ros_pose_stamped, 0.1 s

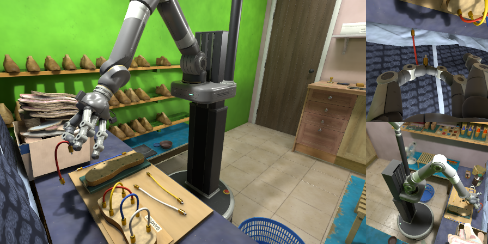R 739 132 225, 70 24 -67, -22 97 13, 0, tips 0 -14 159, 30 95 176, 0 6 162, -30 95 176. Base. Camera 861 732 498, -66 -66 -36, -71 70 3
pose: {position: {x: 0.7390, y: 0.1321, z: 0.2247}, orientation: {x: -0.075, y: 0.911, z: 0.101, w: 0.393}}
gripper: {position: 0.0000}
thumb: {thumb_x: 0.0000, thumb_y: -0.0137, thumb_z: 0.1587}
index: {index_x: 0.0303, index_y: 0.0949, index_z: 0.1761}
middle: {middle_x: 0.0000, middle_y: 0.0060, middle_z: 0.1616}
ring: {ring_x: -0.0303, ring_y: 0.0945, ring_z: 0.1761}
base: {forward: 0.0000, left: 0.0000, turn_left: 0.000}

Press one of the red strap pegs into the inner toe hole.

pose: {position: {x: 0.7580, y: 0.1223, z: 0.1926}, orientation: {x: -0.119, y: 0.904, z: 0.067, w: 0.405}}
gripper: {position: 0.0004}
thumb: {thumb_x: 0.0000, thumb_y: 0.0009, thumb_z: 0.1494}
index: {index_x: 0.0303, index_y: 0.0950, index_z: 0.1762}
middle: {middle_x: 0.0000, middle_y: -0.0169, middle_z: 0.1450}
ring: {ring_x: -0.0303, ring_y: 0.0942, ring_z: 0.1763}
base: {forward: 0.0000, left: 0.0000, turn_left: 0.001}
